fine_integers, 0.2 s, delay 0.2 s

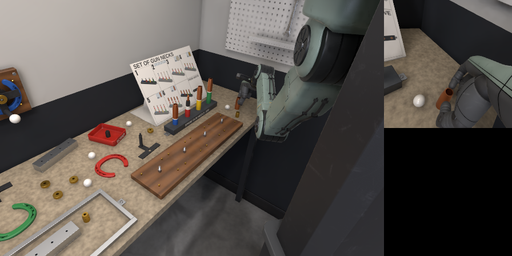R 790 -115 46, 9 24 -97, 96 -29 1, 19, tips 22 30 129, 23 83 130, 8 53 87, -14 49 79. Base. Camera -289 299 644, 81 -13 -57, -12 -99 5
78954,-11471,4604,-23936,-17750,-3267,1911,2217,2959,12895,2266,8291,13027,835,5269,8710,-1369,4860,7860,0,0,0

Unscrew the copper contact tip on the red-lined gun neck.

78324,-9712,12830,-23818,-18493,-2607,1830,2221,2962,12885,2249,8283,13024,835,5248,8883,-1369,4873,7886,0,0,0
